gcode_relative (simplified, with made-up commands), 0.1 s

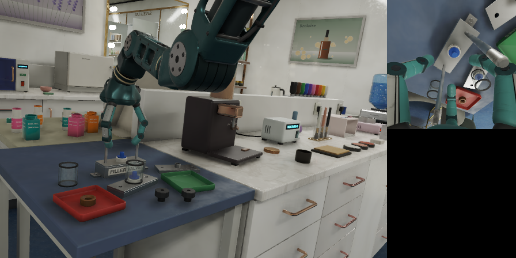R 493 -354 973, 0 0 -100, -89 46 0, 70, tips 0 -43 152, 37 21 152, -38 22 152. Camera 104 344 1160, 26 -95 -18, -95 -28 11

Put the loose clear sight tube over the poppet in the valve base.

G91 G1 X7.0 Y18.5 Z3.3 A-0.1 B-0.1 C1.5 S69.8
